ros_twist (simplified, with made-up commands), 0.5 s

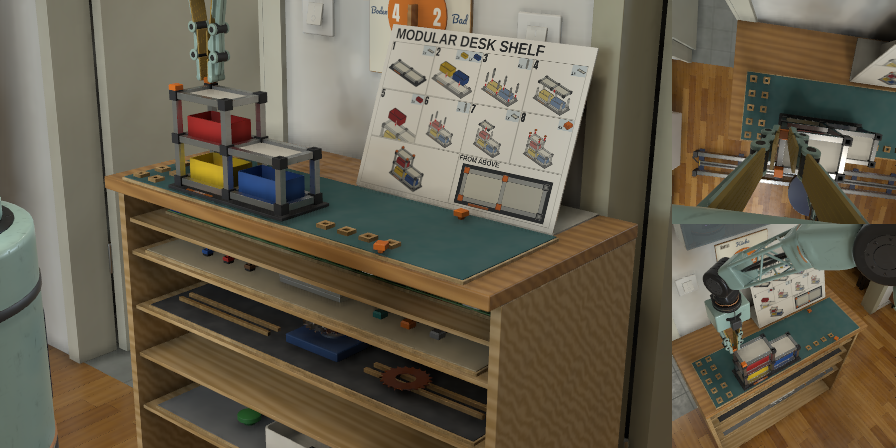R 776 397 218, 0 0 -100, 0 -100 0, 17. Camera -450 -1080 558, 69 65 -32, 69 -73 -1

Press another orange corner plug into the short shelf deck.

twist: {linear: {x: 0.001, y: -0.001, z: -0.007}, angular: {x: 0.00, y: 0.00, z: 0.00}}
gripper: {position: 0.000}
